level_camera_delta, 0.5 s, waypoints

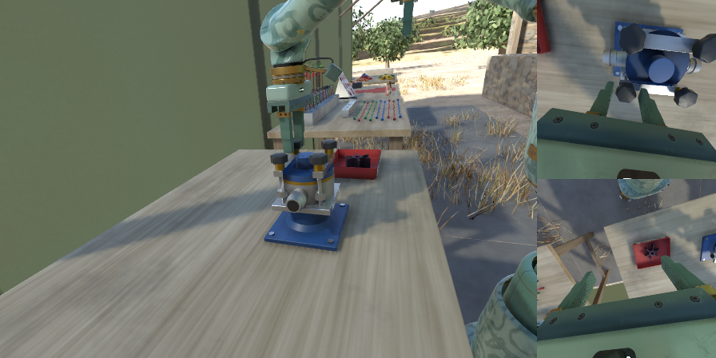R 391 -60 867, 0 100 0, -41 0 -91, 110. L 38 148 574, 0 100 0, -49 0 -87, 42. Base. Camera 309, -4 36 93, 99 11 0

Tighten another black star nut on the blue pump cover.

R500500500 L502470494500422500500 B500500500
